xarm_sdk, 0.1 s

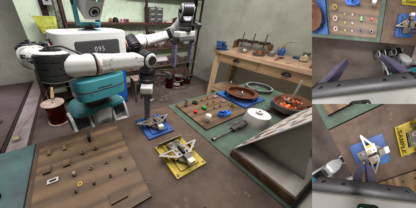R 394 77 45, 0 0 -100, 72 -69 0, 10. L 315 401 219, 0 0 -100, 0 -100 0, 128. Base. Camera 832 -282 444, -62 59 -52, 68 74 2
right.set_servo_cartesian([394.3, 77.3, 45.0, 179.9, 0.0, 46.3])
right.set_gripper_position(64)
left.set_servo_cartesian([315.5, 400.7, 218.8, 180.0, 0.0, 0.0])
left.set_gripper_position(850)
base.move(0.0, 0.0, 0.0)

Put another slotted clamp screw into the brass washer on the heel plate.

right.set_servo_cartesian([392.5, 77.8, 43.1, 179.9, 0.0, 46.3])
right.set_gripper_position(46)
base.move(-0.1, 0.0, 0.0)
